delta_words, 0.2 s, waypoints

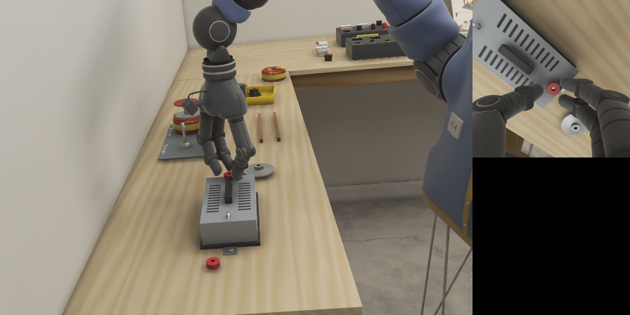R -50 413 907, 0 100 0, -59 0 81, 23, tips 0 -23 176, 15 23 178, -15 22 178. Camera 494, -4 40 92, 100 9 0

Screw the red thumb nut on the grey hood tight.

R right 1 down 3 away 1 ccw 26 open 1t500500500i500500500m500500500
